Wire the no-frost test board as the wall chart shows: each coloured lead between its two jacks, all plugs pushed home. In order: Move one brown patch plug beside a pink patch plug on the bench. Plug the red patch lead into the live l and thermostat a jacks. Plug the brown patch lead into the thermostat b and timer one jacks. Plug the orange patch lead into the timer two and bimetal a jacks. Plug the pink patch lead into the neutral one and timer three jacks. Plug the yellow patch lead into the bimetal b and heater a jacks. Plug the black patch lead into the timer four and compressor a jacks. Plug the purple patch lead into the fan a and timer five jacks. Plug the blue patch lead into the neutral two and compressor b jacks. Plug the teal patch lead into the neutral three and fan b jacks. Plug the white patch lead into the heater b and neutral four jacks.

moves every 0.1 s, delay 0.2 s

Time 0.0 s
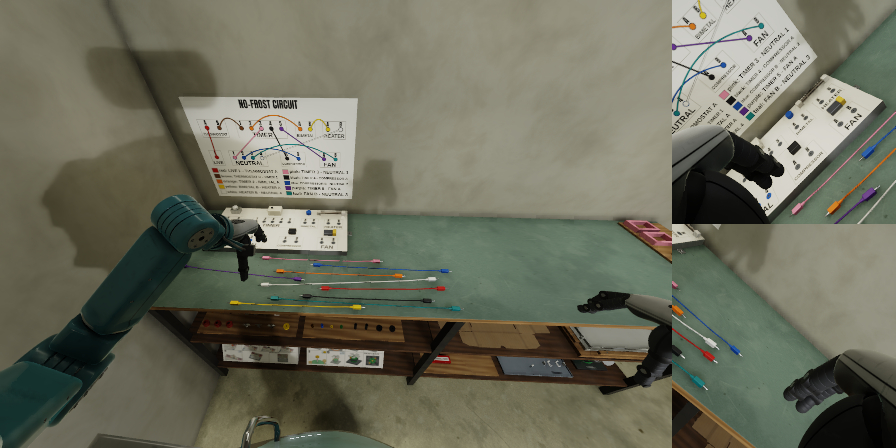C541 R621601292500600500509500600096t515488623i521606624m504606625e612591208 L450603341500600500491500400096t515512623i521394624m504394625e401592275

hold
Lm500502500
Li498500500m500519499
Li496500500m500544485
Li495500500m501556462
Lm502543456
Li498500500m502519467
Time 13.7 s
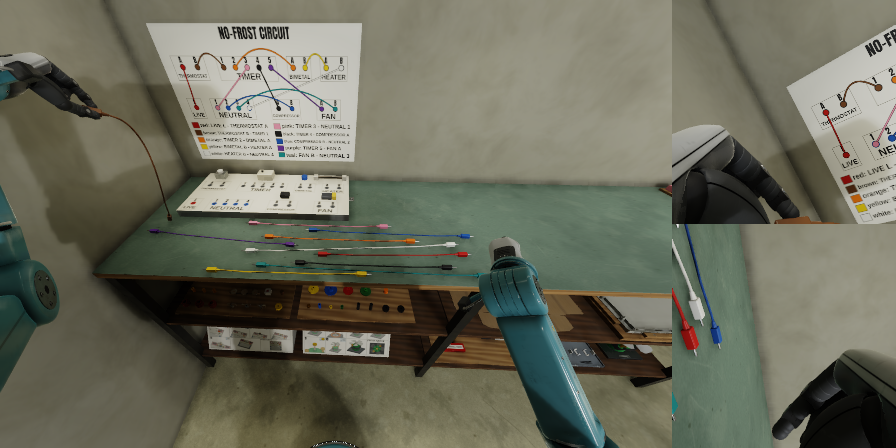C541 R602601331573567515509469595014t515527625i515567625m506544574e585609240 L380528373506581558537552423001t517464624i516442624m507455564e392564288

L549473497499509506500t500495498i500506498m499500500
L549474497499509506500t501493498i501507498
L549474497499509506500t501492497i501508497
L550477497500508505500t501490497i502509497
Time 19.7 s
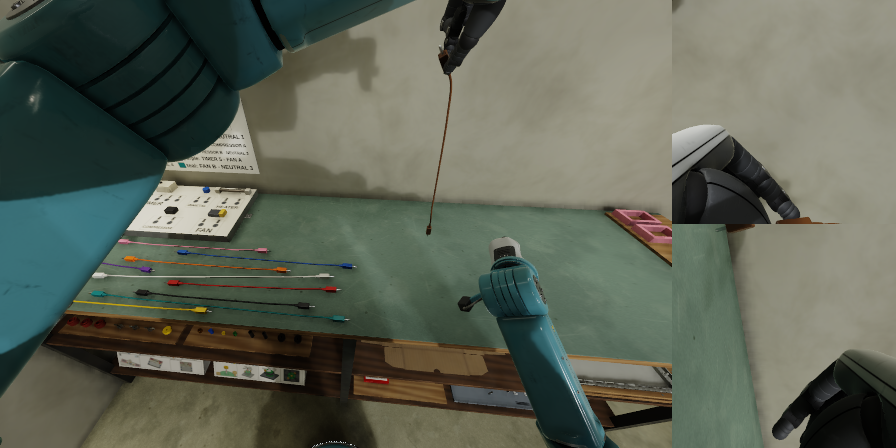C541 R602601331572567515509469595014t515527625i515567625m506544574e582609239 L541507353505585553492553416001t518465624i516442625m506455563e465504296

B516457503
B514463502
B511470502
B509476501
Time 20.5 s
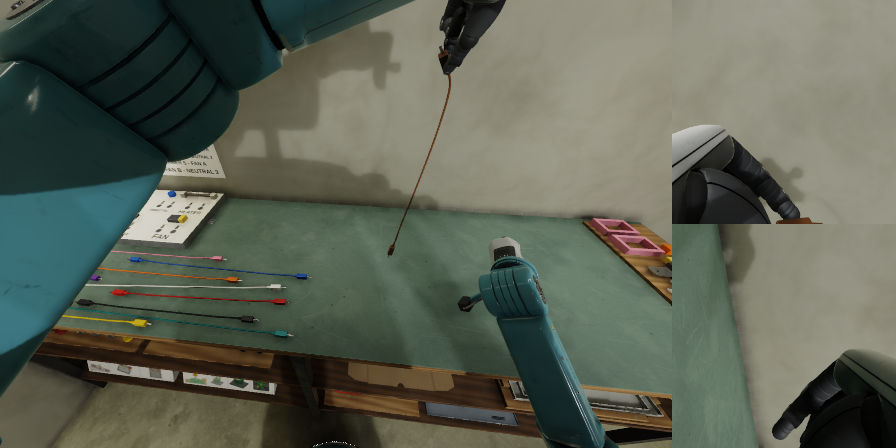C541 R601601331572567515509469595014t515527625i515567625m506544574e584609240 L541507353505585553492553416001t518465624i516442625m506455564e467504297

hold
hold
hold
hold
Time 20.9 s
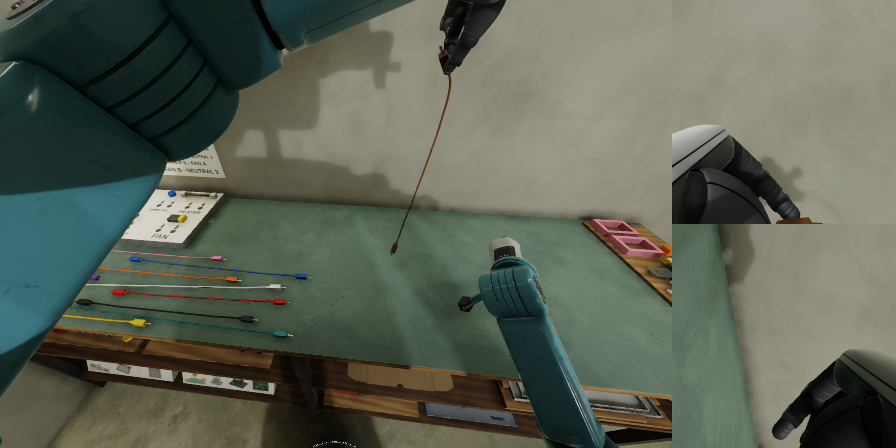C541 R602601331573567515509469595014t515527625i515567626m506544574e586609240 L541507353505585553493553416001t518465624i516442625m506455564e468504297

hold
hold
L499513501e494501503
L496526502e487499505
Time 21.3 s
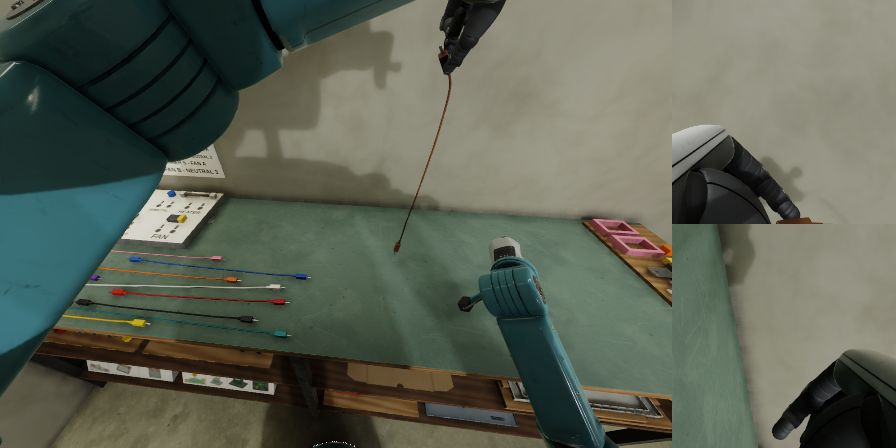C541 R602601331572567515509469595014t515527625i515567625m506544574e585609240 L541507353505585553493553416001t518465624i516442625m506455564e468504297

L490531504e481499507
L483528504t499494498i501506498e476502509
L471523504499501500500e465506513
L460518505e456508514
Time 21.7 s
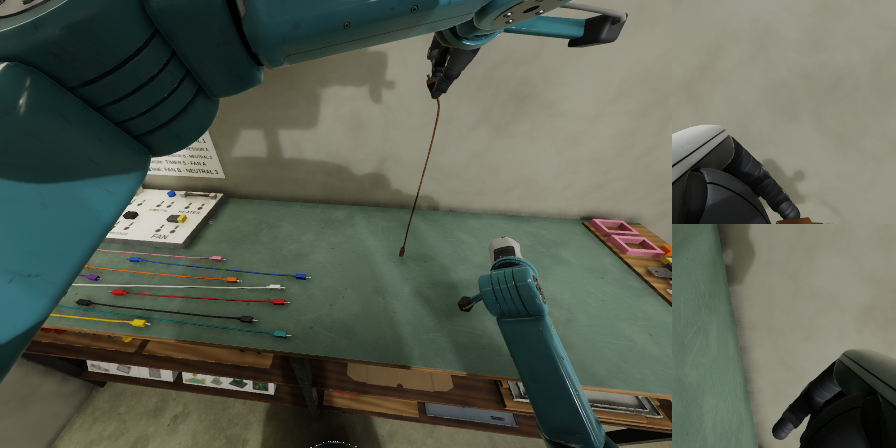C541 R602601331572567515509469595014t515527625i515567625m506544574e585609240 L540515354505584554493554416001t518465624i516442625m506455564e464504299

L452515506498500499500t500493498i501507498e452506511
L451517505498500499500t500492498i501508497m500500499e450513510
L452519505498501499500t501490497i502510496
L453523506498501499500t501489497i502511496
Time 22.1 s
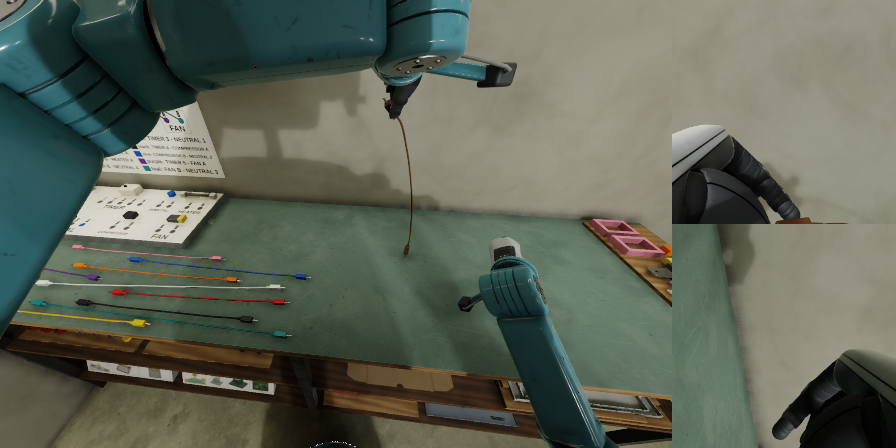C541 R602601331572567515509469595014t515527625i515567625m506544574e585609240 L522524356506585552492553415001t517465624i516442625m506455564e447506304

L453524506497501498500t501487496i502512496
L454525506497501498500t501486496
L455527506497502497500e451521492
L456529506496502497500t501487496i502513495e452520488
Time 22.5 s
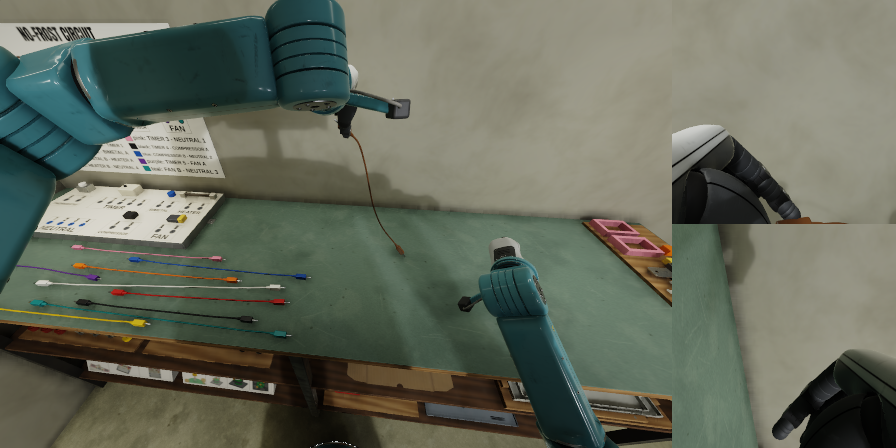C541 R602601331572567515509469595014t515527625i515567625m506544574e585609240 L502534358509586550492551414000t517464624i516443625m506455563e426514306

L457530506496502497500t501490497i502511496e455522485
L458532506496502496500t501488496i502513495e457523482
L459533506495502495500t500493498i501508497m500499499
L459533506495503495500t500495498i501505498
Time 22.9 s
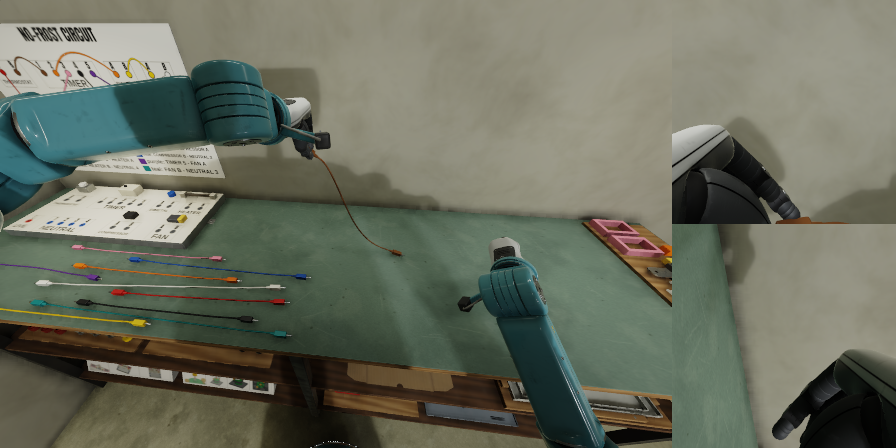C541 R602601331572567515509469595014t515527625i515567625m506544574e585609240 L485546361515588546492547412000t517464624i516442625m506455563e406523301

L460534506495503495500i501506498m500500501
L461536507494503495500i501505498
L462537507494503494500t500493498i501507498
L463537507494502493500t500494499i500505499
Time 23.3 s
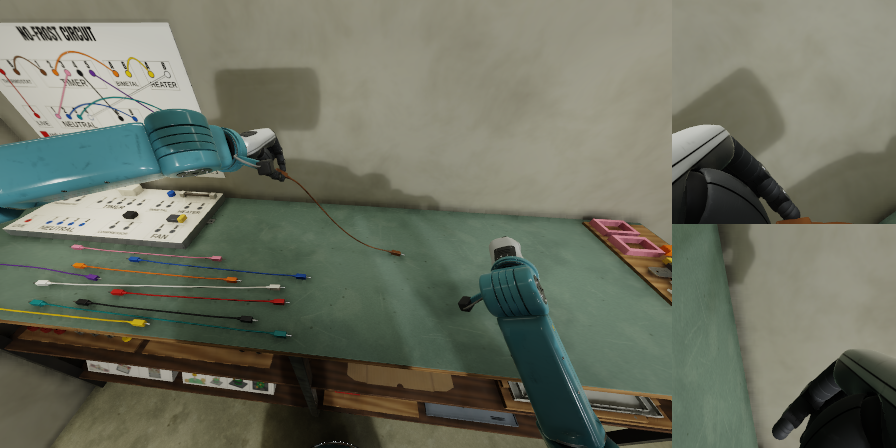C541 R602601331572567515509469595014t515527625i515567625m506544574e585609240 L468560363523589539491541409001t517465624i516442625m506455563e390533292

L463538507494502493500e481510477
L464539507493503493500i501506498
L465540507493503492500i501506498
L466541506493502492500t500493498i501507498
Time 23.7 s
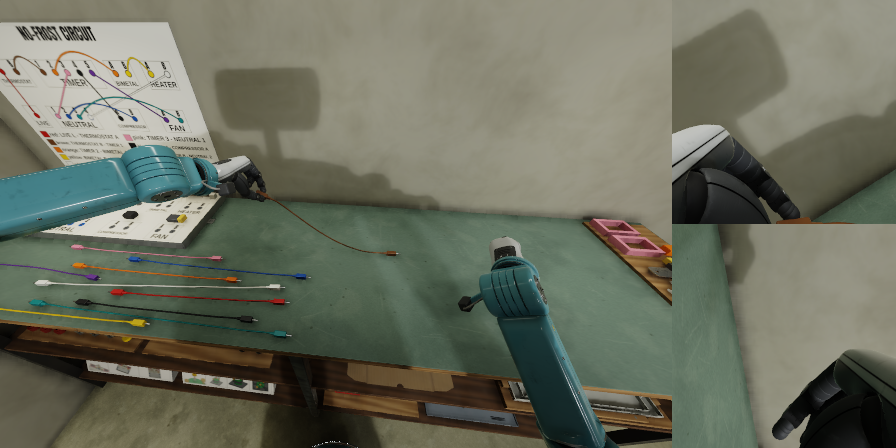C541 R602600331572567515509469595014t515527625i515567625m506544574e585609240 L453576365532590529491534406001t517465625i516442625m506455564e380539282

L468540506493502492500t501494498i501505498
L471539506493503492500t501493498i501507498
L473538506493502492500t501492497i502509497m500500499
L474536507493501493500t500490497i501510497
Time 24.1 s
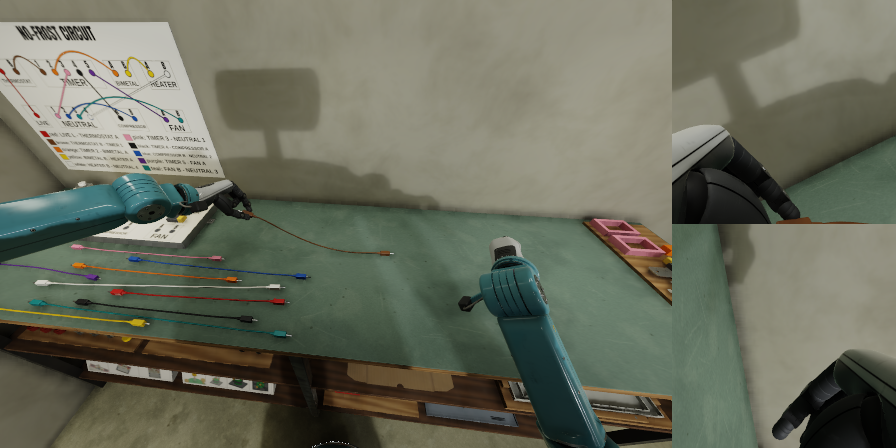C541 R602600331572567515509469595014t515527625i515567625m506544574e585609240 L440592367544588519491525404001t517465625i516442625m506455564e376543276

L477535506493501493500t501489496i502511496
L479533505494501493500t501487496i502512495
L483529504494501493500i502513495
L486525503495501493500
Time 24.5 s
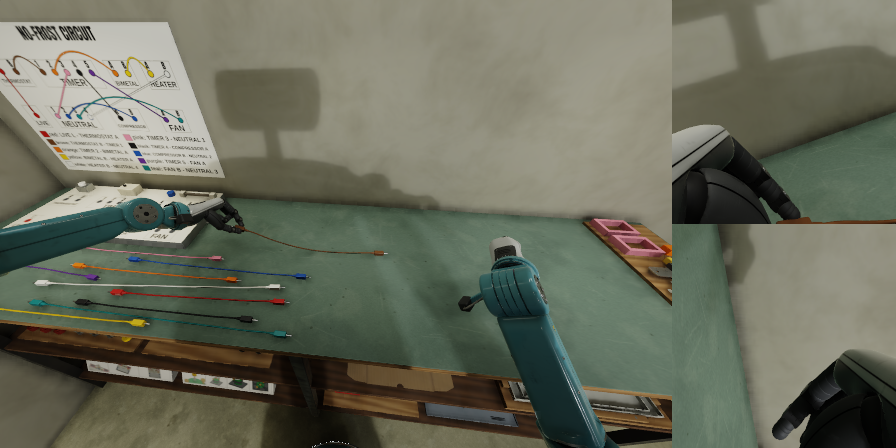C541 R602600331572567515509469595014t515527625i515567625m506544574e585609240 L430607369553584509491516402000t518464624i516442625m506455563e378548277

L489523503495501493500
L488522503495501494500t500491497i501508497
L489521503495501494500t500493498i501507498
L489522503495500494500t500491497i501508497
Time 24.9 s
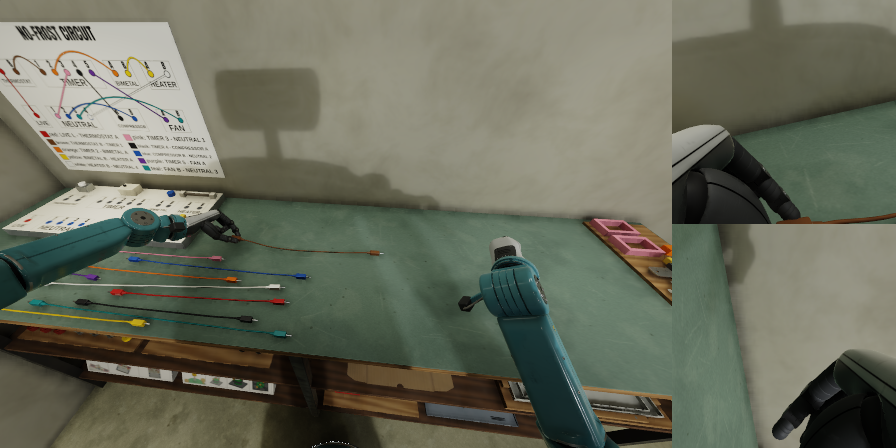C541 R602600331572567515509469595014t515527625i515567625m506544574e585609240 L424618370562579502491509401000t518464624i516443625m506455563e381559279

L489522503494500494500t500493498i501507498
L490520503494501494500t500496499i501504499
L494513501t500499500i500501500
L497509500499500499500t499500500i499499500
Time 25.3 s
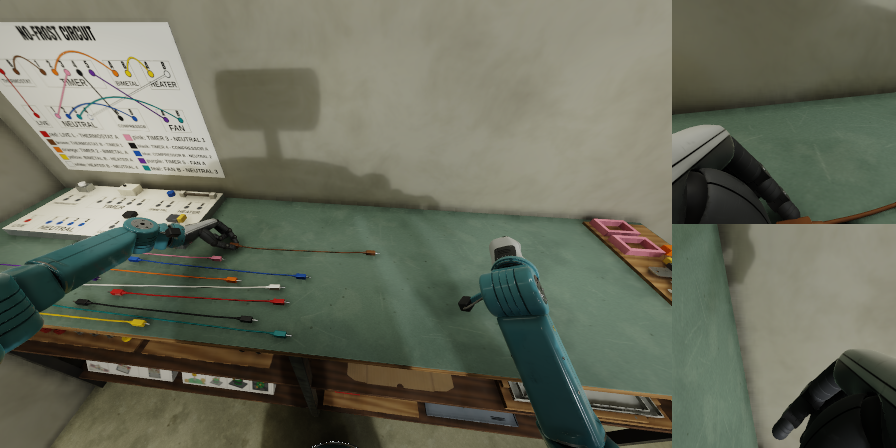C541 R602600331572567515509469595014t515527625i515567626m506544574e585609240 L420626371569572495491502400001t518465624i516442625m506455563e388566283

Lt499500500i499497500
L498508499t499501499i499496500
Lt499502500i499495501
Lt498507500i499491501m500500502
